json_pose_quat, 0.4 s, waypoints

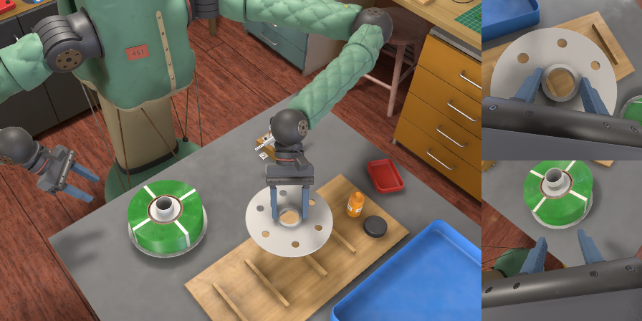R 530 -355 141, 41 56 -72, 81 -59 0, 51. L 858 24 139, 58 -35 -74, -52 -86 0, 61. Camera 1379 -436 1168, -54 34 -77, 53 85 0
{"right": {"position": [0.530, -0.355, 0.141], "rotation": [0.171, -0.826, -0.420, -0.335], "gripper": 0.051}, "left": {"position": [0.858, 0.024, 0.139], "rotation": [0.096, 0.898, -0.251, 0.349], "gripper": 0.061}}

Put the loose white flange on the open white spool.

{"right": {"position": [0.530, -0.354, 0.141]}, "left": {"position": [0.751, -0.088, 0.140], "rotation": [0.130, 0.872, -0.329, 0.338], "gripper": 0.057}}
